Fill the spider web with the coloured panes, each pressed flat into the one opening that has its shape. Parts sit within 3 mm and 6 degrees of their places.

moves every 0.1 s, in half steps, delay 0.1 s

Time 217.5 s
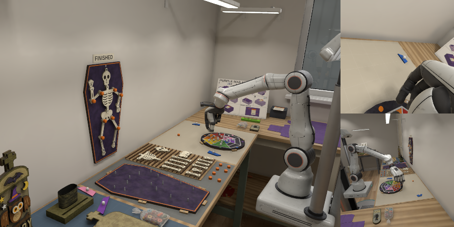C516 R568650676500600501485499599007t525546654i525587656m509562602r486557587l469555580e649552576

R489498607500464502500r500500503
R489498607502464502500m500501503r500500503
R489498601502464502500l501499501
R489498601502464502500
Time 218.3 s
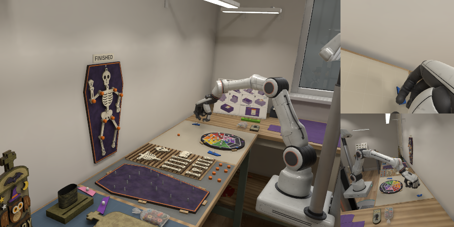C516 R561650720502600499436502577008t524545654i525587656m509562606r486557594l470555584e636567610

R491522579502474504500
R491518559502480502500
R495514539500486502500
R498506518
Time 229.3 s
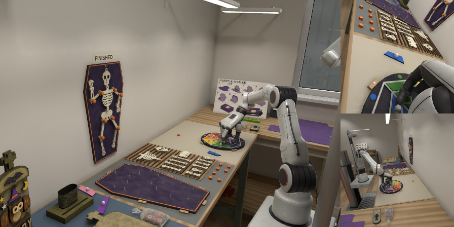C516 R597661644502600498412501453005t525548653i526585655m509564589r486561579l469559572e631569566

R500490498
R500482498m500499502r500499501l500499501
R500468498t500499501i500501501m500499508r500500505l501498505
R497460494500502500500t500498501m500497510r500498505
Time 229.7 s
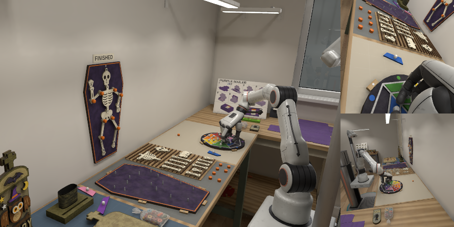C516 R596658644502600498412501453005t525548654i525586655m509563590r486560580l468559573e631568566

R484462483500508500500m500498510r500497509l501498508
R467470469500516500500i500501501m500500507r500500506l500499505
R447482450500526500500m500502505r500500505l500500504
R436492437500534500500m500500503r500500503l501500502
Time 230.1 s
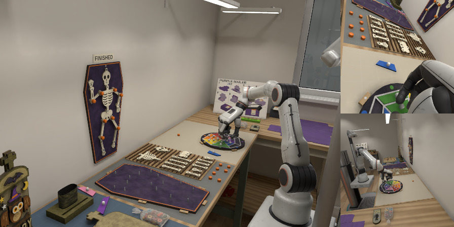C516 R591651640502600498408501461007t525546654i525587656m509561602r486558589l469556581e631565560

R430500430502536500500m500500503r500500503l501500502
R425502426502538500500r500500502l501500502
R430508432502536502500r500499502l500500502
R436516439500532502500l500499501
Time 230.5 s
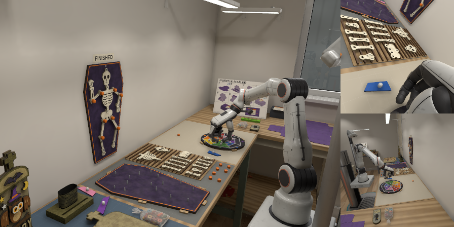C516 R576652625503600498401503487007t525546654i525587656m509562605r486558592l470556583e630556542

R456516454500524502500
R473510470502514502500
R489504487502506504500
R496500496
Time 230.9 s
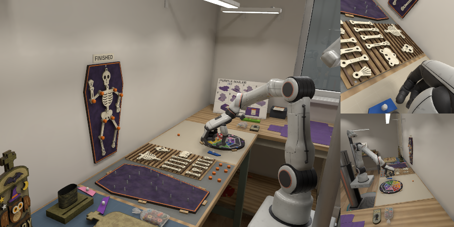C516 R568655616502600498400503502007t525546654i525587656m509562605r486557593l469555584e630552531

hold
R500500500500500500500
hold
hold
R501506492
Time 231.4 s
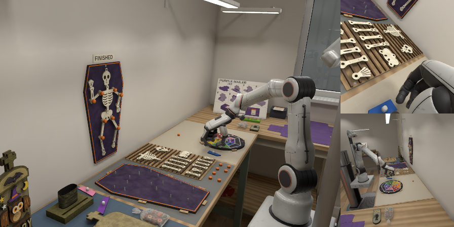C516 R567655616502600498400502503007t525546654i525587656m509562605r486557593l469555584e630552530

R501514486
R500518480500498502500
R500518480t500502500i500498500
R503520486t500502499i500498499m500500499
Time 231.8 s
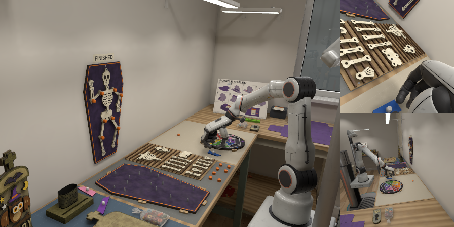C516 R567658614501600498400501502007t525546654i525587656m509562605r486557593l469555584e631552529

R501520492t500502500i500498500m499500500
R502514498i500499500l501500500
R500506498t500503499i500497499m500500497r500500497l501501498
R500502500t500499500i499500500m500500501r500500501l501500500
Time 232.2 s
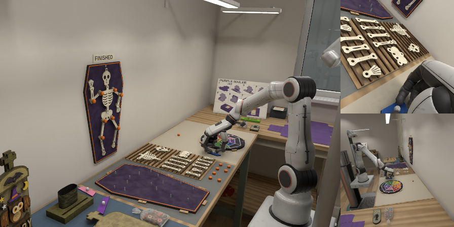C516 R568662612501600498400501502004t525548654i525586656m508562605r486557593l469555584e630552530

Rt500501499i500498499m500500499r499500500
Rt500500501i500500501m500500502r500500502
Rt500501500i500499500m500501500r499500500
Rt500503499i500497499m500500497r500501496l500501497
R502500498502500500500t500504499i500496499m500500495r500500496l501500496
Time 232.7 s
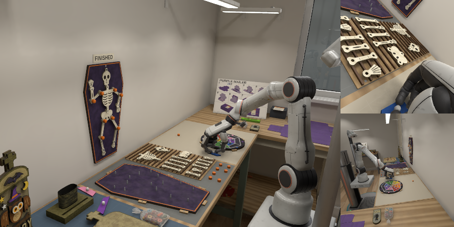C516 R568662612501600498400501502003t525549654i525584656m509562604r486557593l470555584e630552530

Rr500500496l501501496
Ri500497499m500500495r500500496l501501496
R500498500t500503499m500500496r500501496
Rm500500496r500501496l500501497
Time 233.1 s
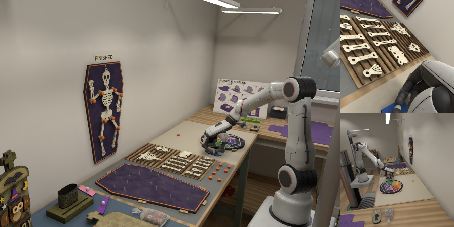C516 R568662612501600499400501502000t525552654i526581656m509562598r486557587l470557579e631552529

Ri500497499m500500496r500501496l500501497
Rm500500496r500501496l500501497
Rm500500496r500501496l500501497
Rm500501497l500501497
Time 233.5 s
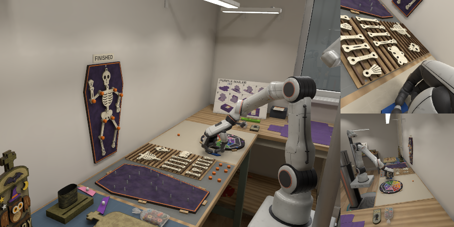C516 R568662612501600499400501502000t524552653i526581656m509562593r486558583l470558575e630552529

Rt501503499m500501497r499502498l500501498
R500490500m500502498
R500480500
R502466500500504500500t500503499r500502499
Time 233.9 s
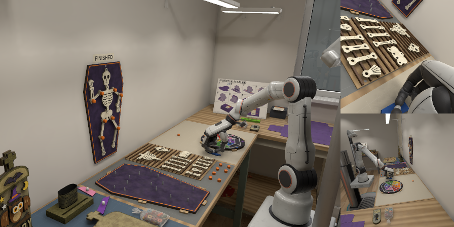C516 R568661612501600499400501502000t525552654i526581656m509563589r486560580l469559573e631552529

R506458501500508500500
R517456509500520500500
R526464518500536500500
R534478525500550500500
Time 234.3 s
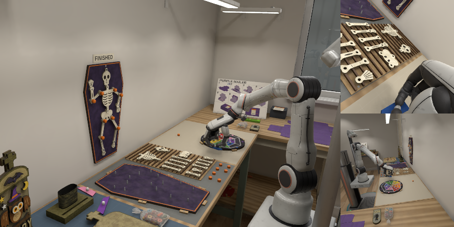C516 R570653614501600499401501514000t525552654i526581656m509564589r486561580l469559572e632551524

R541492529500558500500
R545498530500564500500
R545500528502564500500
R543500528502562498500
